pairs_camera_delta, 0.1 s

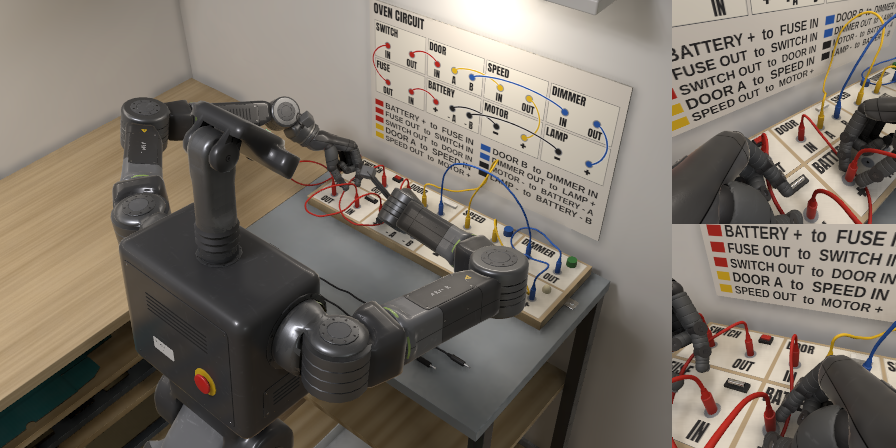R 109 -17 1774, -39 38 84, 66 -51 54, 4, tips 17 33 124, 16 60 125, 6 43 74, -10 40 66, -22 39 59. L 34 -93 1814, 30 94 16, -88 33 -33, 5, tips 15 -32 124, 16 -61 125, 6 -44 74, -10 -40 66, -22 -39 59. Base. Camera 1186, -5 -76 -65

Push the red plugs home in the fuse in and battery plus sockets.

R: position x=+8 y=+6 z=-4 rotation rx=-0.3 ry=+0.1 rz=+0.0 grip=+1 thumb thumb_x=-5 thumb_y=-1 thumb_z=+0 index index_x=+0 index_y=+1 index_z=+0 middle middle_x=+0 middle_y=+0 middle_z=+0 ring ring_x=+0 ring_y=+0 ring_z=-1 little little_x=+0 little_y=+0 little_z=+0 | L: position x=+0 y=+0 z=+1 thumb thumb_x=+0 thumb_y=-1 thumb_z=+0 index index_x=+0 index_y=+0 index_z=+0 middle middle_x=+0 middle_y=+0 middle_z=+0 ring ring_x=+0 ring_y=+0 ring_z=+0 little little_x=+0 little_y=+0 little_z=+0 | base forward=+0 left=+0 turn_left=+0.0
